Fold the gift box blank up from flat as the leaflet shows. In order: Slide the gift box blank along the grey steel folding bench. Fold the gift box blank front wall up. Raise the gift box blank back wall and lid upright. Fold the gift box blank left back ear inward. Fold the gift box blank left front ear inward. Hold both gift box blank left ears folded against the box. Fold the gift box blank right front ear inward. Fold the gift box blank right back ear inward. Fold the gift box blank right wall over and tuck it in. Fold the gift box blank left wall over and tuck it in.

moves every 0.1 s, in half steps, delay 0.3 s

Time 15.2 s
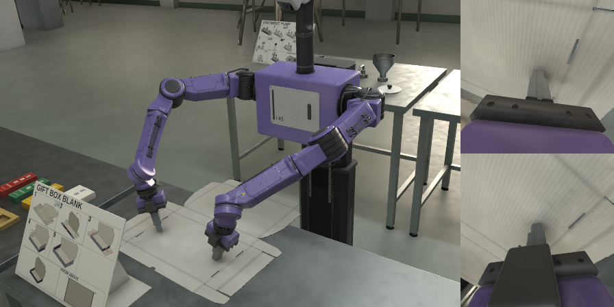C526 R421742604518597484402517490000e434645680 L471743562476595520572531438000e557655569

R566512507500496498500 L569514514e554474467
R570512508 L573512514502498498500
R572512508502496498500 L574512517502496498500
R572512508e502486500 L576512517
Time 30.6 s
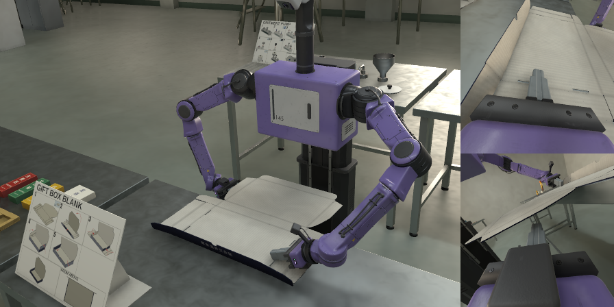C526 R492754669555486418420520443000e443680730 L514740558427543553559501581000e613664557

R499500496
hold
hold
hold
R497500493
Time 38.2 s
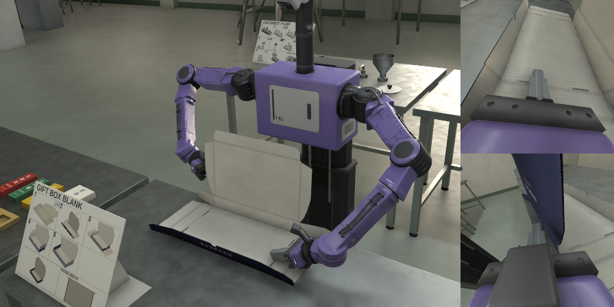C526 R477718643563521425424500435000e446652747 L514740558427543553559501581000e613664557

R478522571531486534500
R454522579545478548500
R435524574557470556500
R428532565565468558500
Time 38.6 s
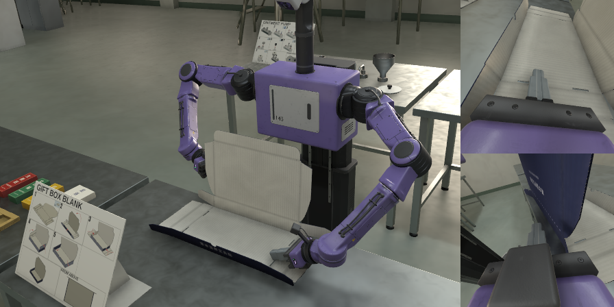C526 R478720650563526427425498434000e448650750 L514740558427543553559501581000e613664557

R439548546570468555500
R455566525571474549500
R473572505564480541500
R483570491553488533500
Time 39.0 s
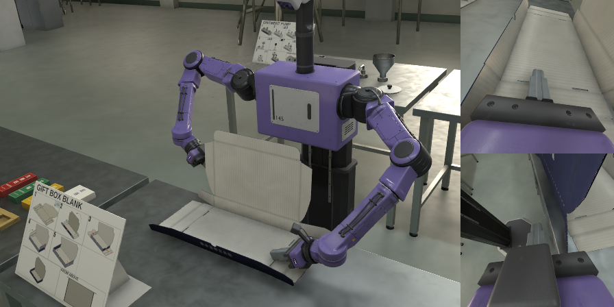C526 R470724662560561449436499423000e453641755 L514740558427543553559501581000e613664557

R490552488537494522500
hold
hold
hold
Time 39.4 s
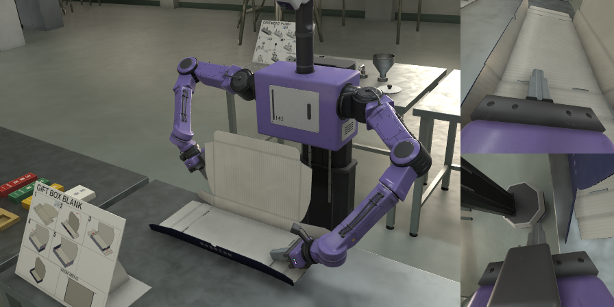C526 R466734664549585480444513418000e447646748 L514740558427543553559501581000e613664557

hold
hold
hold
hold
R499502494
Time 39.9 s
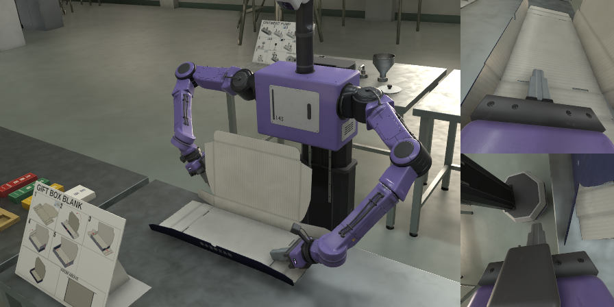C526 R466737663545588485444515419000e444650745 L514740558427543553559501581000e613664557

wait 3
R478502474493496505500
R457502452486496510500
R441500429479498515500
R437500420479500517500
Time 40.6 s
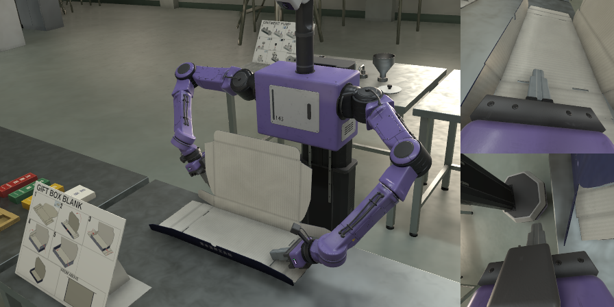C526 R466737663545588485444515419000e444650745 L514740558427543553559501581000e613664557

R435500416491498507500
R436500412505492497500
R448502402518486487500e460592390
R464502390523484482500e464598368
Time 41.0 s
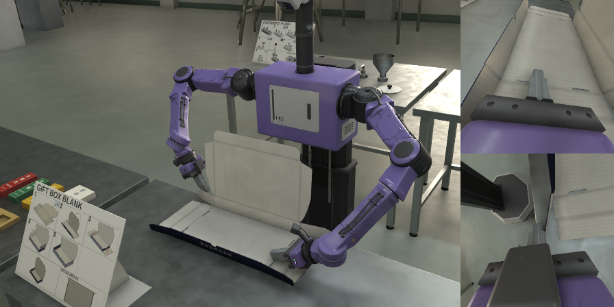C526 R458737654539589477445503417000e442653743 L514740558427543553559501581000e613664557

R493502385525484482500e472590353
R521500388525484482500e483572351
R547500401527484484500e493554361
R565502418525484486500
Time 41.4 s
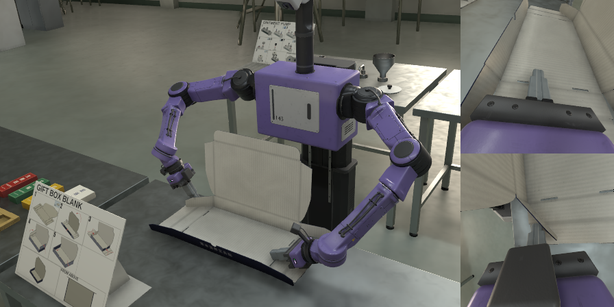C526 R450737639546588487451513414000e437665729 L514740558427543553559501581000e613664557

R575502440520486489500
R580502459516488491500
R581502479511490494500
R580502495509490495500
